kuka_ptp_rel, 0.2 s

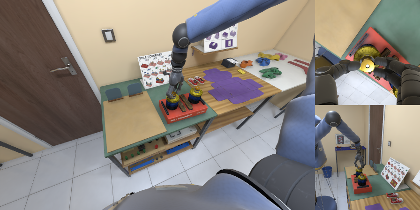R joints 132 36 -139 122 -55 17 -148, 656 -241 955, 0 1 -100, 70 -72 0, 32, tips 0 -29 159, 15 26 160, -15 26 160. Torso joints 634. Head -12 47. Camera 134 -22 1450, 67 -14 -73, -21 -98 0

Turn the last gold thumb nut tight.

PTP_REL {A1 -2.31, A2 1.88, A3 3.43, A4 -0.04, A5 -3.24, A6 -1.34, A7 -10.56}
GRIP(32.5)
SET_torso({t1 1.9})
